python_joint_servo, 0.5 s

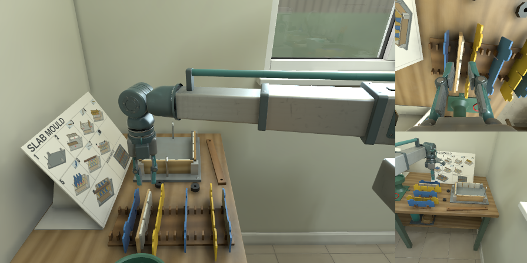R joints -76 87 173 159 0 -88 66, 235 769 134, 0 0 -100, 18 -98 0, 25. Torso joints 706. Base. Camera -334 623 567, 89 1 -45, 1 -100 1
arm.servo_j([-1.335, 1.527, 0.173, 0.159, -0.001, -1.528, 1.152])
arm.gripper.move(0.025)
torso.move(0.706)
base.move(0.000, 0.000, 0.000)

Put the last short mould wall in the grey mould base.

arm.servo_j([-1.358, 1.486, 0.173, 0.158, -0.001, -1.487, 1.328])
